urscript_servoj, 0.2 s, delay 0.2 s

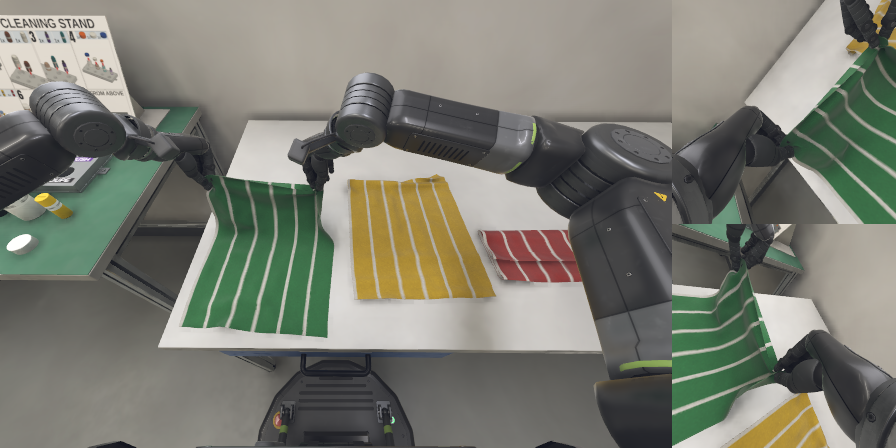R joints 95 22 -83 99 68 -67 40, 509 43 926, -1 1 -100, 76 65 -1, 0, tips 15 39 125, 22 52 126, 3 52 127, -13 47 122, -28 49 110. L joints 88 67 -73 111 75 -65 24, 512 277 927, 0 0 -100, -93 36 0, 0, tips 16 -40 126, 21 -52 126, 4 -48 125, -12 -47 122, -28 -49 109. Torso joints 218. Base. Head 0 47. Camera 129 2 1295, 59 0 -81, 0 -100 0
servoj([1.6647, 0.3872, -1.4533, 1.7345, 1.1821, -1.1625, 0.6973]) # right
rq_move(255) # right
set_thumb([0.015, 0.039, 0.125]) # right
set_index([0.022, 0.052, 0.126]) # right
set_middle([0.003, 0.052, 0.127]) # right
set_ring([-0.013, 0.047, 0.122]) # right
set_little([-0.028, 0.049, 0.110]) # right
servoj([1.5301, 1.1747, -1.2819, 1.9357, 1.3171, -1.1276, 0.4212]) # left
rq_move(255) # left
set_thumb([0.016, -0.040, 0.126]) # left
set_index([0.021, -0.052, 0.126]) # left
set_middle([0.004, -0.048, 0.125]) # left
set_ring([-0.012, -0.047, 0.122]) # left
set_little([-0.028, -0.049, 0.109]) # left
set_torso([0.218])
set_base([0.000, 0.000, 0.0000])
set_head([-0.0002, 0.8210])

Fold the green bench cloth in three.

servoj([1.5933, 0.3436, -1.4856, 1.5607, 1.1411, -1.0668, 0.5914]) # right
rq_move(254) # right
set_thumb([0.016, 0.052, 0.121]) # right
set_index([0.020, 0.043, 0.123]) # right
set_middle([0.004, 0.048, 0.124]) # right
servoj([1.4618, 1.0708, -1.3133, 1.7664, 1.2497, -1.0378, 0.3789]) # left
set_thumb([0.016, -0.055, 0.121]) # left
set_index([0.021, -0.043, 0.123]) # left
set_middle([0.004, -0.044, 0.124]) # left
set_little([-0.027, -0.050, 0.109]) # left
